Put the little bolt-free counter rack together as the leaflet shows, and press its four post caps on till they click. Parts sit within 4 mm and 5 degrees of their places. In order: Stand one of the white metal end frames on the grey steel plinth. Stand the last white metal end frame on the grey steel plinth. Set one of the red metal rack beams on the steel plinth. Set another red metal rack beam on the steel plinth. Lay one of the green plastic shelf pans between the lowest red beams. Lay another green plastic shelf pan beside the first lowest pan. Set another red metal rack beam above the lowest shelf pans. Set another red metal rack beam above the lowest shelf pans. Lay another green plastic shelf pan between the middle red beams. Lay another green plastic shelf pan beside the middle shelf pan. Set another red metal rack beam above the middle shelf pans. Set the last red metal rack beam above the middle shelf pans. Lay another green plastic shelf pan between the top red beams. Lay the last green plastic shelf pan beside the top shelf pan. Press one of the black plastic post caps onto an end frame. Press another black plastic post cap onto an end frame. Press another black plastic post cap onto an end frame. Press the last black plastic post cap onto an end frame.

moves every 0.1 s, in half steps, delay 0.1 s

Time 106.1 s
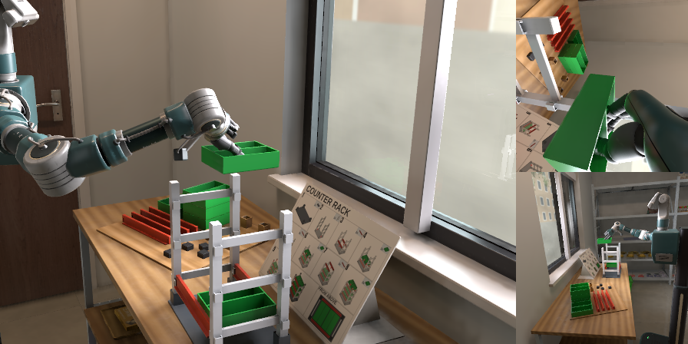C517 R491598571564565540450497586000t516539624i524553625m507554625r490542556l478542551e399588523

R477622459e455526470
R469624479498504500500e455526472
R464628491e459528479
R462628495500502502500
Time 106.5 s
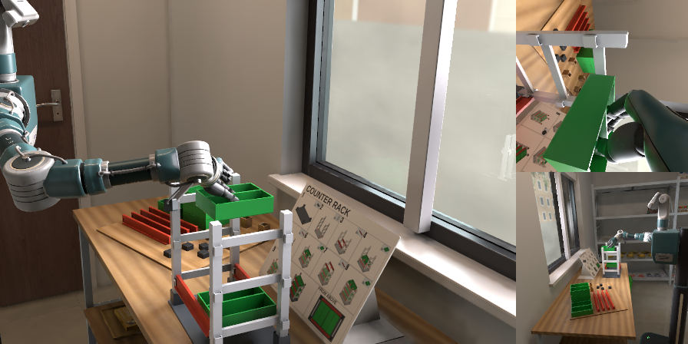C517 R487624563565566538452497588000t516539624i524553625m507554625r490542556l478542551e390594516

R464628493500504500500
R464622495
R470600499498502502500
R478576505498500506500
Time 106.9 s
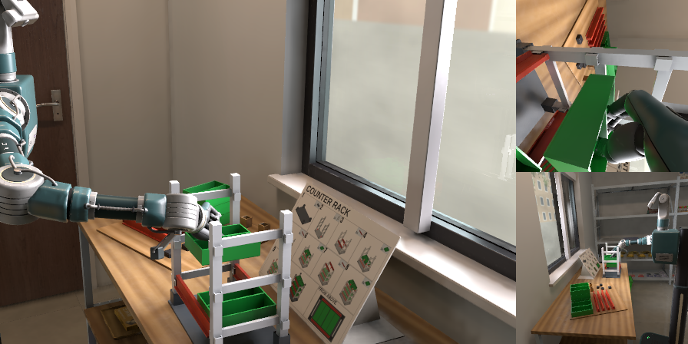C517 R480650562566566537454497589000t516539624i524553625m507554625r490542556l478542551e383600513

R486554510496500508500e508514508
R490538512496500508500
R494516508
R496504504
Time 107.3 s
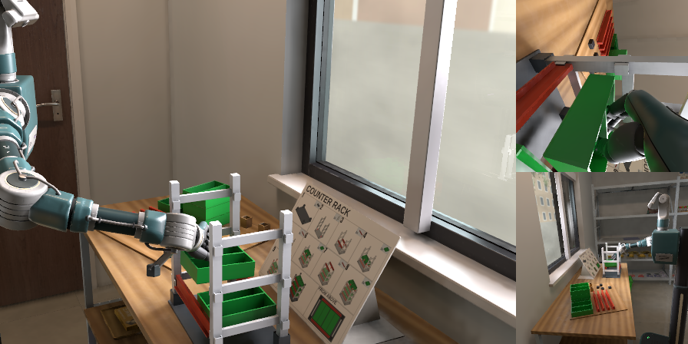C517 R477661563563570535454496589000t516539624i524553625m507554625r490542556l478542551e383604515

hold
R498498502
hold
hold
hold
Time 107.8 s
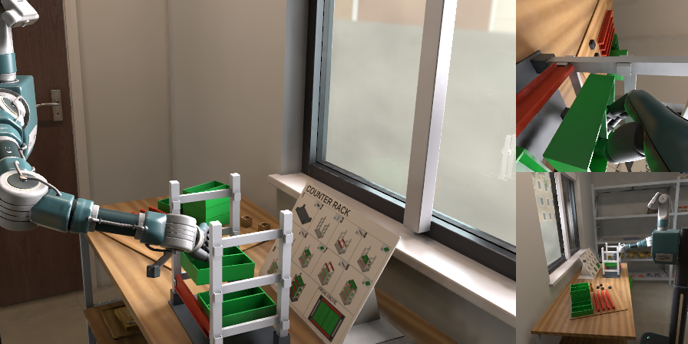C517 R477662563562570535454496589000t516539624i524553625m507554625r490542556l478542551e383604515

hold
hold
R496496504
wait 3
R498502506502502500500
R496508510502504498500
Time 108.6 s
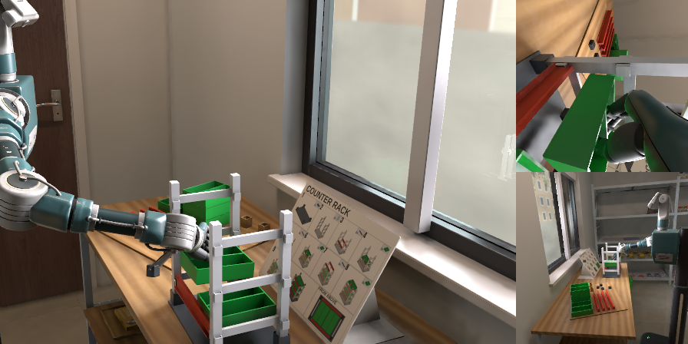C517 R477662564563570535455496589000t516539624i524553625m507554625r490542556l478542551e383604515

R496512510502504498500
R496516506
R496518504
R496520502
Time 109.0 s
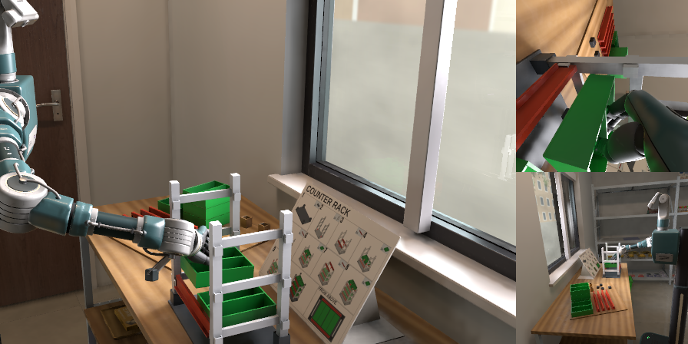C517 R477665565564569535456495590000t516539624i524553625m507554625r490542556l478542551e383605515

R498518502
R498516502t504517494i498492497
R502510502
R504504500
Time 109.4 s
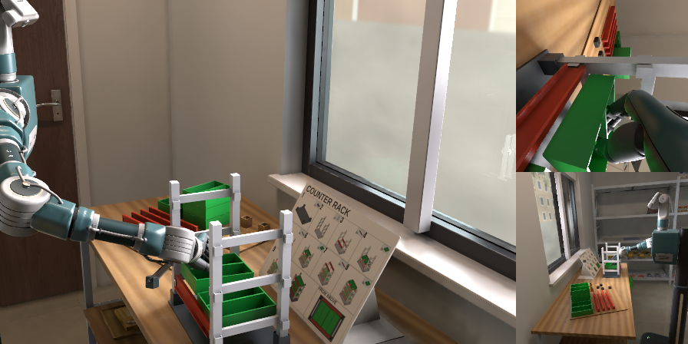C517 R477669565564569535456495590000t516539624i524553625m507554625r490542556l478542551e383608516

R502506500502500494500
R496512500504500490500
R492518502504500492500
R494518504502500494500
